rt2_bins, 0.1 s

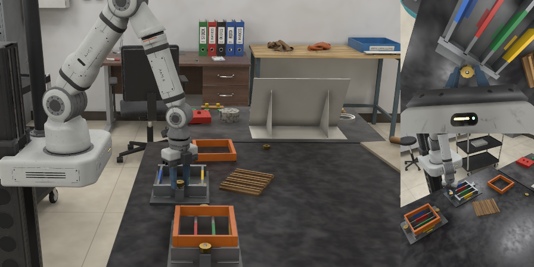R 439 -106 68, 0 0 -100, 76 65 0, 36. Base. Camera 543 -1612 719, -3 95 -31, 100 3 1

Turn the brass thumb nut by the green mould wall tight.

0 128 128 128 128 128 128 251 128 128 128
